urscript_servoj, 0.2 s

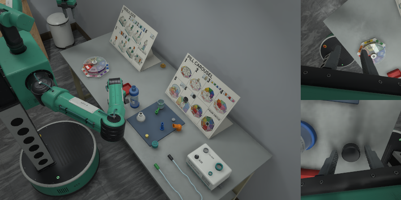R joints 96 69 -115 131 -101 74 -45, 409 -309 17, 0 0 -100, -95 -32 0, 60. L joints 133 65 -107 119 116 -100 99, 442 321 311, 0 -1 -100, 71 -70 1, 44. Torso joints 561. Base. Camera 2 -1216 1239, 38 53 -76, 82 -57 1
servoj([1.6777, 1.2066, -2.0049, 2.2939, -1.7715, 1.2951, -0.7852]) # right
rq_move(116) # right
servoj([2.3168, 1.1352, -1.8688, 2.0793, 2.0288, -1.7469, 1.7334]) # left
rq_move(152) # left
set_torso([0.561])
set_base([0.000, 0.000, 0.0000])

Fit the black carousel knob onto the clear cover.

servoj([1.6779, 1.2048, -2.0041, 2.2940, -1.7698, 1.2962, -0.7836]) # right
rq_move(193) # right
